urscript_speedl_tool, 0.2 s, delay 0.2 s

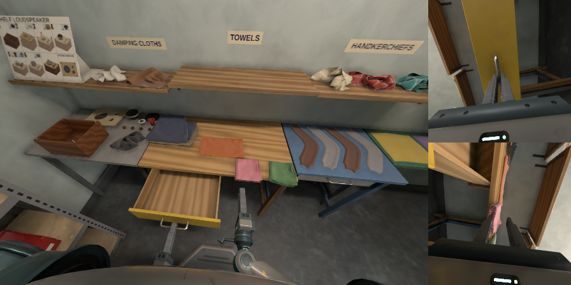R 130 667 279, 10 11 99, 1 -99 10, 40. L -195 793 167, 10 9 99, -1 100 -9, 10. Base. Camera 1488, 0 74 67, 100 0 0

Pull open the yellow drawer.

speedl(in_tool([0.001, 0.001, -0.002, 0.00, 0.00, 0.00]), a=5) # right
rq_move(176) # right
speedl(in_tool([-0.001, 0.000, -0.002, 0.01, 0.00, -0.02]), a=5) # left
rq_move(255) # left
set_base([0.000, 0.000, 0.00])
